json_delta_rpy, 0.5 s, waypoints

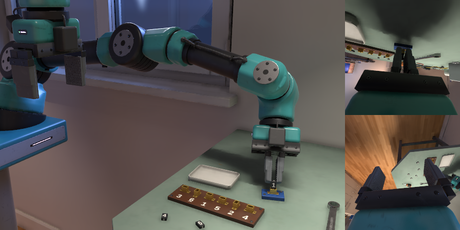R 563 -186 250, 0 0 -100, 0 100 0, 94. L 880 83 35, 15 -53 -84, 96 27 0, 9. Camera 1011 -600 373, -45 84 -29, 88 47 0

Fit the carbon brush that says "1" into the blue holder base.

{"right": {"position": {"x": 0.1, "y": 0.0, "z": 0.0}}, "left": {"position": {"x": 0.2, "y": -0.3, "z": -6.5}, "grip": 0.07}}
